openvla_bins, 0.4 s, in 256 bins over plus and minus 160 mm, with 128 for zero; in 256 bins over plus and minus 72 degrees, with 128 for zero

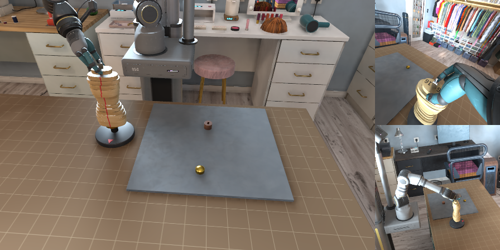R -244 -160 692, 48 65 58, 12 61 -78, 20, tips 12 17 104, 13 62 105, 5 38 53. Base. Camera 549, 1 -79 -62

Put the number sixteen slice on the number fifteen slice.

161 104 113 128 114 117 94 128 122 128 128 133 128 128 128 130 128 128 128
